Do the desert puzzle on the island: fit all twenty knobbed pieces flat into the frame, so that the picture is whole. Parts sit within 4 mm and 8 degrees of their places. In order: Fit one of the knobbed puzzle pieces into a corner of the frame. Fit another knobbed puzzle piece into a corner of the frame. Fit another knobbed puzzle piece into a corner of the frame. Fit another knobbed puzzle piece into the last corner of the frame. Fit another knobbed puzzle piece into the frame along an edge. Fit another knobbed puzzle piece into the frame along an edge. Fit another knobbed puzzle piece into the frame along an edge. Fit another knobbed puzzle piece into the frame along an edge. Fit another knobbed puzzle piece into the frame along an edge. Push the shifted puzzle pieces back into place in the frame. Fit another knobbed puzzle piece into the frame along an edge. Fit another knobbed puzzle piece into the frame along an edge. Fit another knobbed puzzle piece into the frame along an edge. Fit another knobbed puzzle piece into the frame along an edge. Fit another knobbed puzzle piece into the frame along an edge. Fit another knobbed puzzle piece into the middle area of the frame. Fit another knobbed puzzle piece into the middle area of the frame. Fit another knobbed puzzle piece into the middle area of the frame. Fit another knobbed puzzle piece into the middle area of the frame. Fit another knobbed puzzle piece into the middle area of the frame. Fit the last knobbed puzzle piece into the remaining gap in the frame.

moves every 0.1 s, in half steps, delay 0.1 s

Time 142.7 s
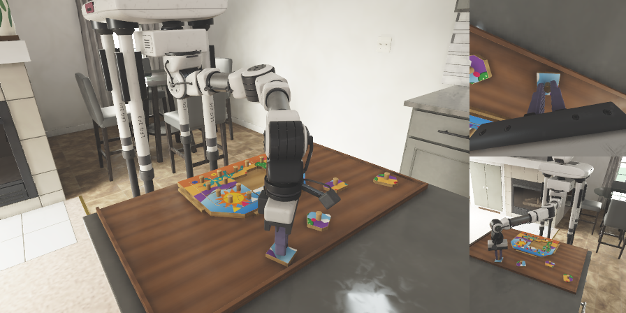C524 R522603369502600500469501405012e517537460

R499462502500502500500
R497448516499514502500
R495444534499530502500
R493458561500550500500
R490476581502566501500
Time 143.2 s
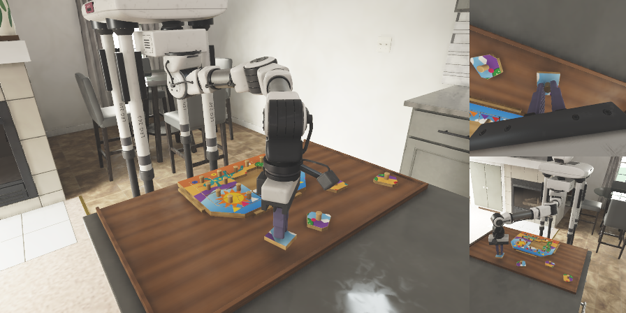C524 R521593373501600500459500409012e520531464

R487492591501574503500
R487498591501576503500
R487502592502576501500
R485502592500576500500
R485502592499578502500
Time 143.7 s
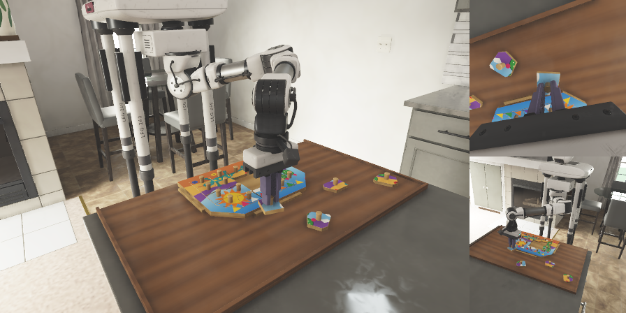C524 R518591396502600500412501453012e534526485

R487500591501578503500
R487502591502576501500
R485502590500576500500
R487504591500576500500
R488508589502574501500
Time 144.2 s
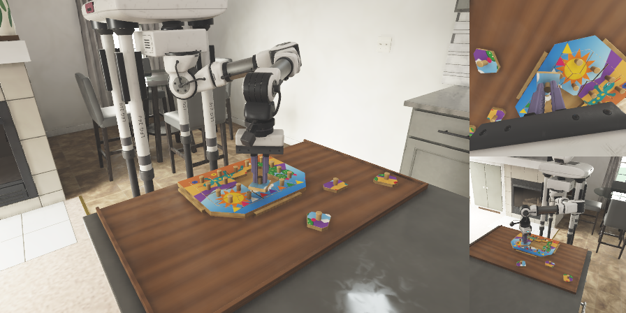C524 R514591420501600499402502521012e542526506

R489520572502560501500
R493532553502544501500
R497536528502526501500e507530523
R499530510e504526506
R498516499e503510503
